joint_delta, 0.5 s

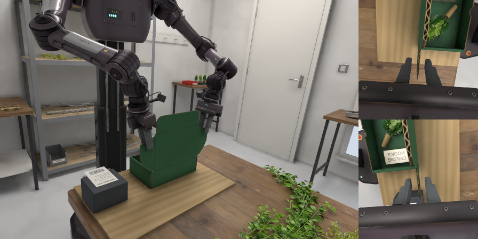R joints 52 14 -73 59 -67 -21 20, 498 -14 203, -4 24 -97, 98 19 0, 26. L joints 19 48 -35 86 -69 -25 19, 436 270 203, 6 -24 -97, -98 -20 -1, 25. Torso joints 944. Base. Camera 1177 -292 517, -82 49 -29, 49 87 7

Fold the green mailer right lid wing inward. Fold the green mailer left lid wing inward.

R501500500499498500500488 L499500500501500499501492 B500500500
